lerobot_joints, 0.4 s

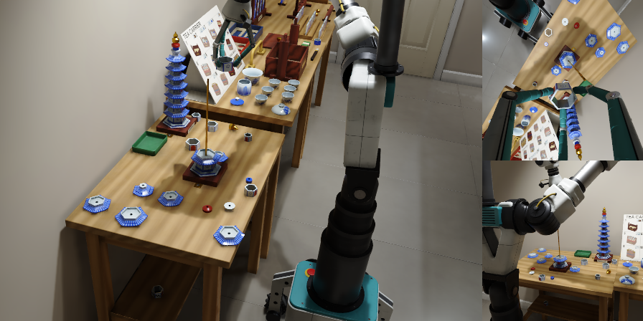R joints 147 40 -105 127 121 -89 75, 463 -128 395, 19 -11 -98, 98 10 18, 45, tips 0 -28 199, 26 15 199, -25 16 199. Torso joints 273. Base. Camera 96 1237 979, 18 -81 -55, -97 -25 6
{"j1.pos": 147.2, "j2.pos": 40.2, "j3.pos": -104.6, "j4.pos": 127.3, "j5.pos": 120.6, "j6.pos": -89.0, "j7.pos": 75.0, "grip.pos": 26, "thumb_x.pos": 0.0, "thumb_y.pos": -27.7, "thumb_z.pos": 199.1, "index_x.pos": 26.4, "index_y.pos": 15.1, "index_z.pos": 199.1, "middle_x.pos": -24.6, "middle_y.pos": 15.8, "middle_z.pos": 199.2, "t1.pos": 272.7, "forward.pos": 0.0, "left.pos": 0.0, "turn_left.pos": 0.0}

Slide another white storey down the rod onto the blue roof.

{"j1.pos": 144.5, "j2.pos": 30.7, "j3.pos": -105.4, "j4.pos": 119.8, "j5.pos": 118.5, "j6.pos": -86.6, "j7.pos": 83.0, "grip.pos": 17, "thumb_x.pos": 0.0, "thumb_y.pos": -17.0, "thumb_z.pos": 196.7, "index_x.pos": 11.9, "index_y.pos": 6.6, "index_z.pos": 195.5, "middle_x.pos": -10.1, "middle_y.pos": 8.0, "middle_z.pos": 195.2, "t1.pos": 272.5, "forward.pos": -0.1, "left.pos": 0.1, "turn_left.pos": 0.0}
